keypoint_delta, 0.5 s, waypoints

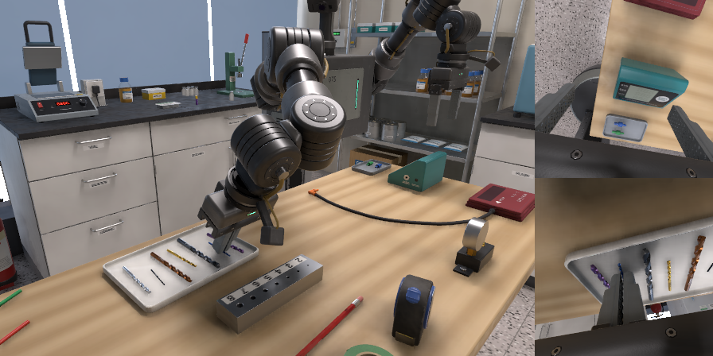R -73 317 540, -34 87 34, -71 0 -70, 2. L 437 175 917, 0 100 0, -73 0 -69, 110. Camera 1192, 0 35 94, 100 -1 0

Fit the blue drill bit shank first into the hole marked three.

R503434535588531391578527390 L500500501500499500500499500
